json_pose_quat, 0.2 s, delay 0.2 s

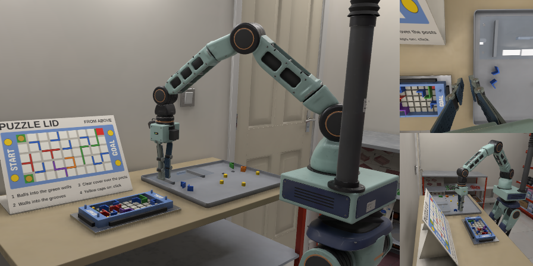R 548 234 80, 0 -1 -100, 25 -97 1, 18. Base. Camera -516 1041 459, 73 -67 -17, -67 -74 3
{"arm": {"position": [0.548, 0.234, 0.080], "rotation": [0.005, 0.992, 0.124, 0.002], "gripper": 0.018}, "base": [0.000, 0.000, 0.000]}

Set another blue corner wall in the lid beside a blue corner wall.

{"arm": {"position": [0.571, 0.143, 0.069], "rotation": [0.005, 0.986, 0.165, -0.001]}}
